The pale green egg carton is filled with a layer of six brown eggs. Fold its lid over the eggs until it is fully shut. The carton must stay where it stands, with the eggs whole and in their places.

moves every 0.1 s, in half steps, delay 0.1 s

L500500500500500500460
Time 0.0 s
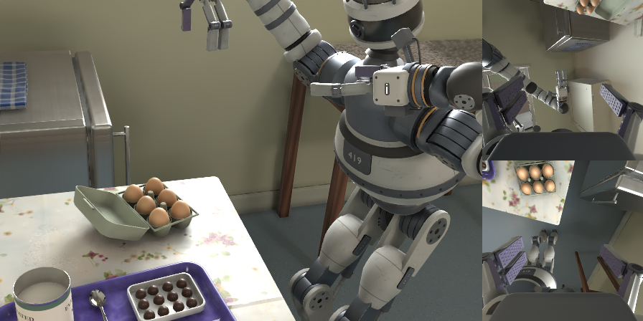C530 R486597541500600500447500585120e506571597 L545591477429529565431490429120e641612429

L486508495493502503460
L468520487482506505460
L443536477473508508500
L423548471468510512460
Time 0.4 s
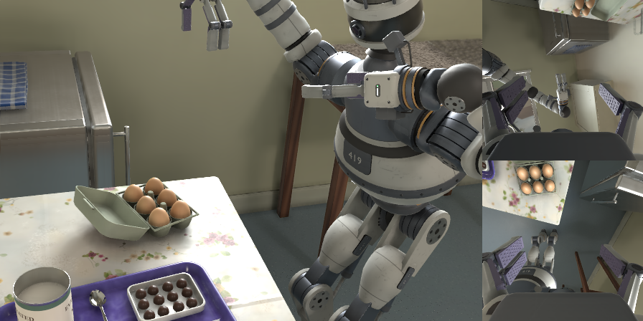C530 R486597541500600500447500585120e506571597 L539595474431534564428480433098e636609428

L412554468465510512460
L409558466463510511460
L412558466462510513460
L412558466464508514460
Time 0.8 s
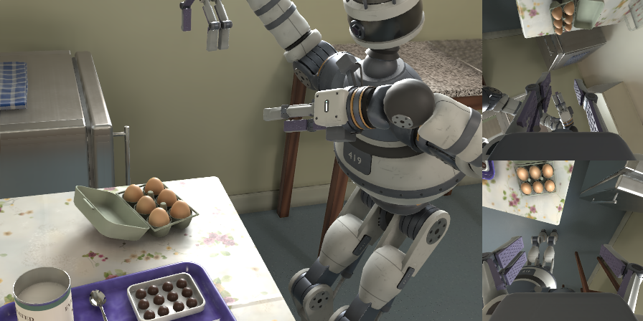C530 R486597541500600500447500585120e506571597 L520607467433544560426458448025e621605426

L411560467465508512475e426500498
L412562468462510513500
L412564468462510513500
L411566470464508514500
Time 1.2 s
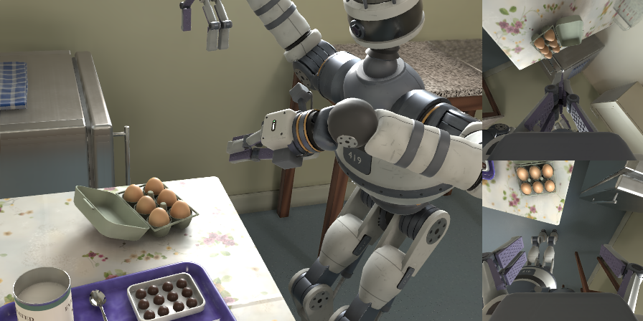C530 R486597541500600500447500585120e506570597 L501620461434554553426440469000e605605426

L415566472464508514500
L416568473462508513500
L418572475462508513500e429522519
L418578477462510513500e430532520
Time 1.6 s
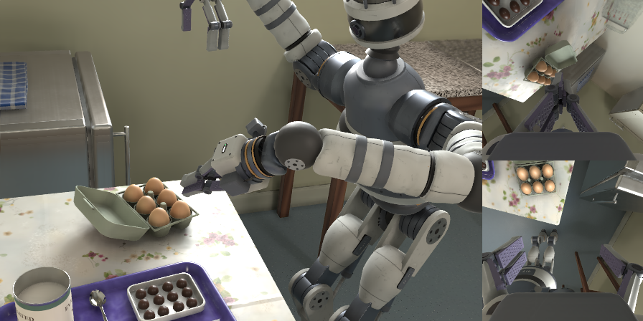C530 R486597541500600500447500585120e506570597 L483635455433560543431429492000e589608429

L422582482464510514500
L428588489464510514500
L441572493465508515500
L462558498470506511500
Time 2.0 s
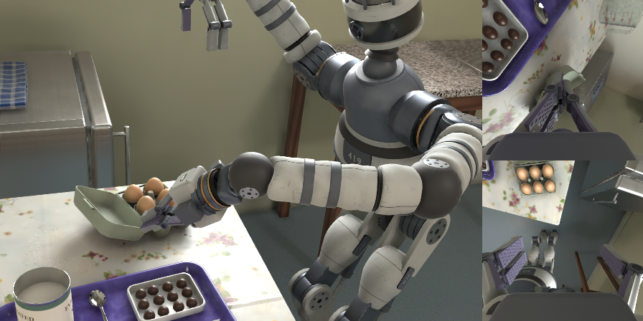C530 R486597541500600500447500585120e506571597 L469652453430564533438423516000e576615434

L481534499481502506500
L493514500491500503500
hold
hold
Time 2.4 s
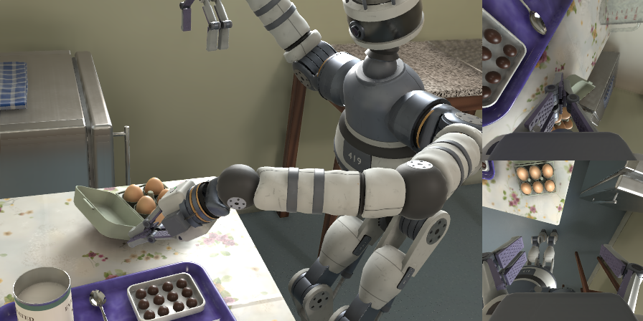C530 R486597541500600500447500585120e506571597 L466657453429564528440424524000e574615435

hold
L497502501
L488516504
L477532508
L464546514
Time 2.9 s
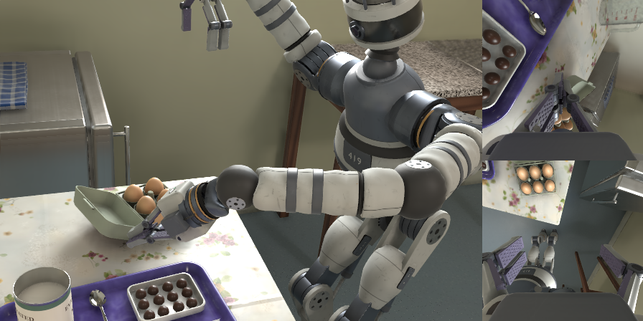C530 R486597541500600500447500585120e506571597 L464659454429564528440423524000e572617437

L457550516502500501500
L456548518
L460542516
L468530512
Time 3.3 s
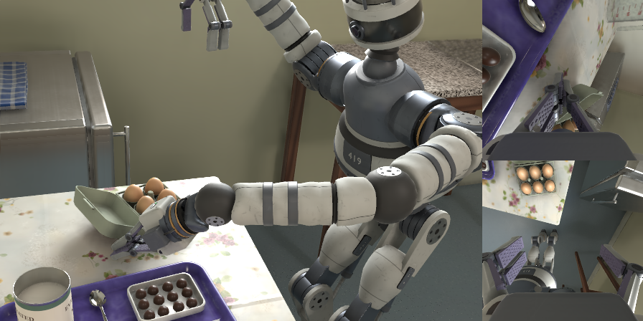C530 R486597541500600500447500585120e506571597 L456669457429564529440423524000e563625445

L477518508
L487498508
L496478509
L503456509e507476493
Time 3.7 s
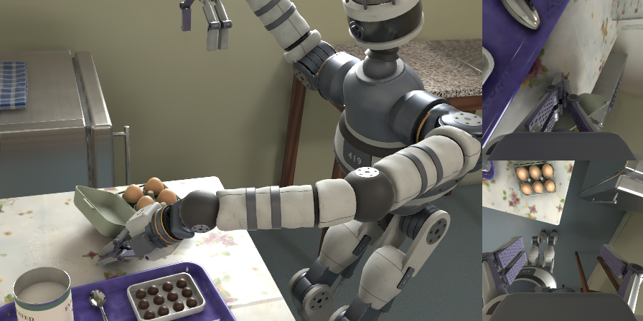C530 R486597541500600500447500585120e506571597 L452671459429564529441423523000e560625448

L510444510e512468486
L517430521e520454482
L522426535
L527426553
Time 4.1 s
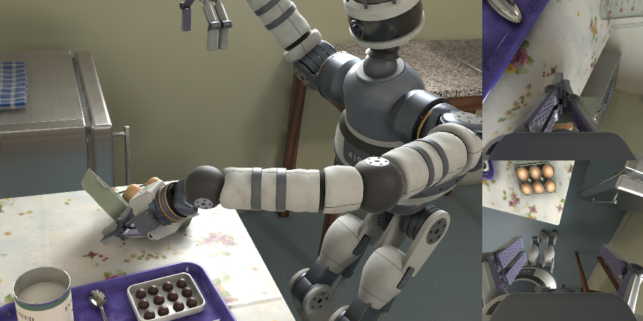C530 R486597541500600500447500585120e506571597 L454658463428564529441423524000e563616444

L531434570
L542454583
L552476587e526440501
L562502579e526444501
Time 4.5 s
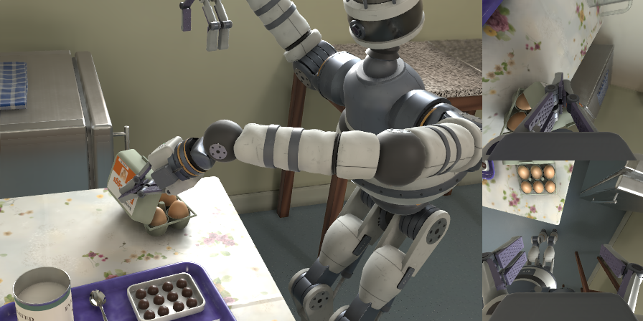C530 R486597541500600500447500585120e506571597 L462646478428564528441423523000e569601444

L564522566e523448506
L558536553e516454511
L548546540e505476511
L534540528
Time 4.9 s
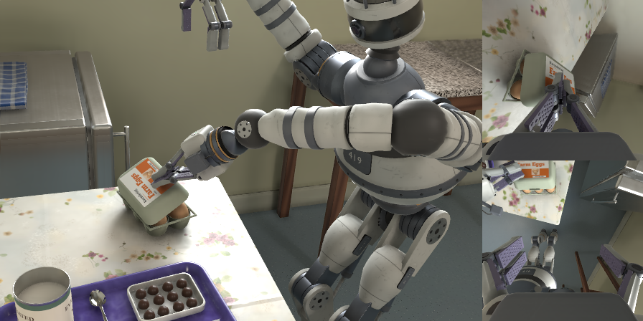C530 R486597541500600500447500585120e506571597 L474651491428564528441423523000e572592446

L524536519
L512524511
L504516505
L502508501
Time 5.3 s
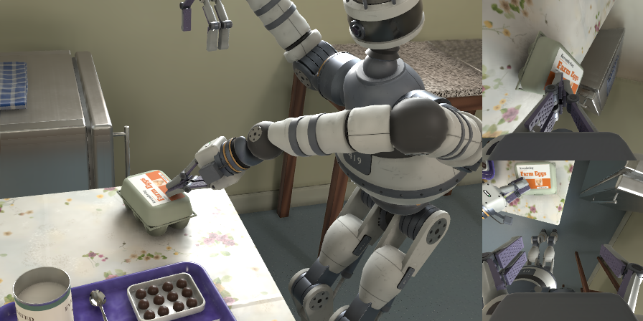C530 R486597541500600500447500585120e506571597 L478657494428564529441423523000e572594445

hold
hold
L504482498
L509456497499500497540
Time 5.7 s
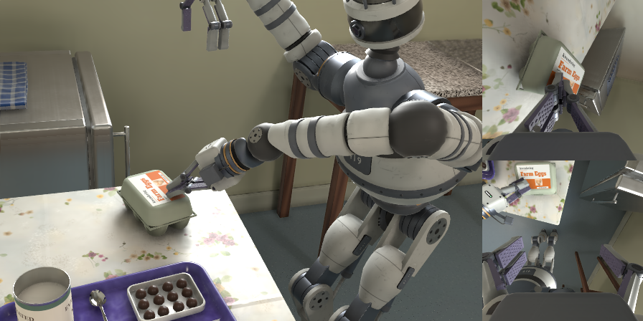C530 R486597541500600500447500585120e506571597 L478657494428564529441423523000e572593445

L516430494500500500540
L526418491500500500540
L534416487500500500540
L539420486500500500540
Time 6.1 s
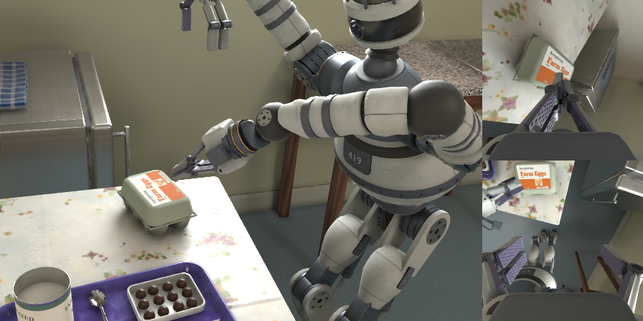C530 R486597541500600500447500585120e506571597 L483642492428564529441423523005e582583445

L536440486500500500540
L530458489500502500540
L515480493501502498540
L504494498501500498540
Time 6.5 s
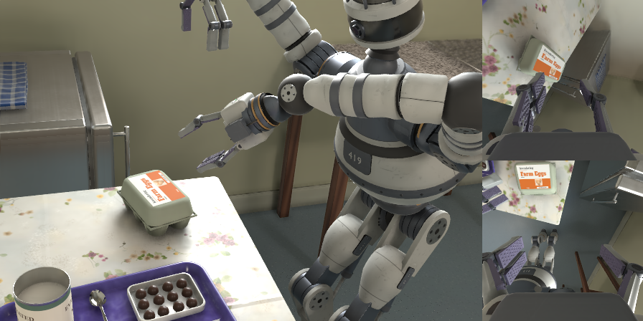C530 R486597541500600500447500585120e506571597 L490631490428564529441423523081e590582442

L500500500500500500527
hold
hold
hold
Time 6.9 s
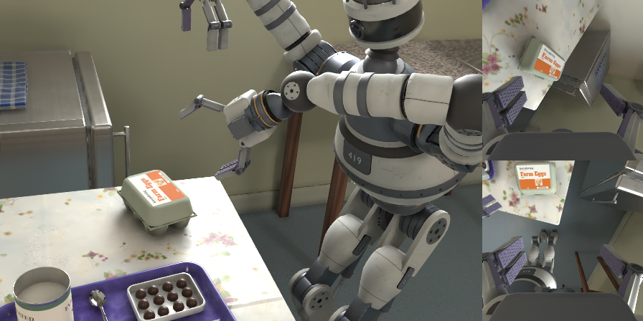C530 R486597541500600500447500585120e506571597 L490631490429564529441423523120e590582442

hold
hold
hold
hold
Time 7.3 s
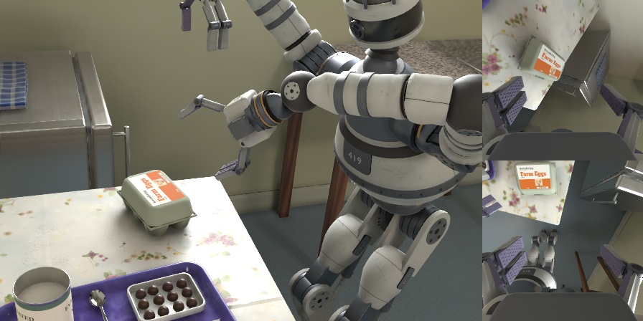C530 R486597541500600500447500585120e506571597 L490631490429564529441423523120e590582442

hold
hold
hold
hold
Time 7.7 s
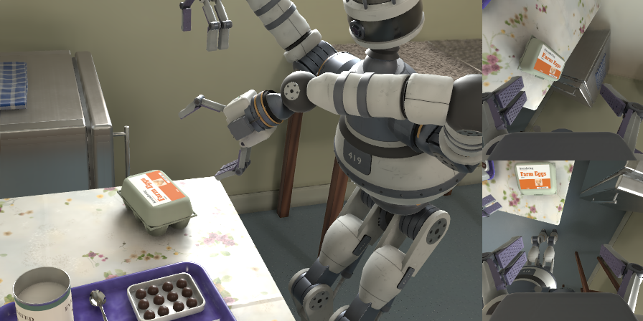C530 R486597541500600500447500585120e506571597 L490631490429564529441423523120e590582442

done
